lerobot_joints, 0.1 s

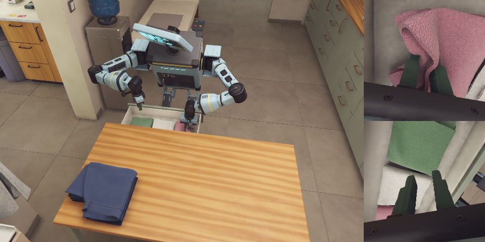R joints 116 49 -81 127 -86 97 -46, 392 -190 865, -8 0 -100, -82 -56 7, 24. L joints 121 37 -117 123 -108 63 -90, 393 134 708, 1 -8 -100, 0 -100 8, 16. Torso joints 330. Base. Camera 1671 326 2033, -71 -13 -69, -17 98 0
{"right_j1.pos": 116.3, "right_j2.pos": 48.7, "right_j3.pos": -81.2, "right_j4.pos": 127.2, "right_j5.pos": -85.8, "right_j6.pos": 96.9, "right_j7.pos": -45.7, "right_grip.pos": 22, "left_j1.pos": 120.6, "left_j2.pos": 37.2, "left_j3.pos": -116.9, "left_j4.pos": 122.7, "left_j5.pos": -107.8, "left_j6.pos": 62.8, "left_j7.pos": -90.4, "left_grip.pos": 15, "t1.pos": 329.9, "forward.pos": 0.0, "left.pos": 0.0, "turn_left.pos": 0.0}

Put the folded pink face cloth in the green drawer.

{"right_j1.pos": 116.4, "right_j2.pos": 48.7, "right_j3.pos": -81.2, "right_j4.pos": 127.2, "right_j5.pos": -85.8, "right_j6.pos": 96.9, "right_j7.pos": -45.7, "right_grip.pos": 22, "left_j1.pos": 120.8, "left_j2.pos": 37.5, "left_j3.pos": -117.1, "left_j4.pos": 122.8, "left_j5.pos": -107.7, "left_j6.pos": 63.2, "left_j7.pos": -90.7, "left_grip.pos": 24, "t1.pos": 329.9, "forward.pos": 0.1, "left.pos": -0.1, "turn_left.pos": 0.0}
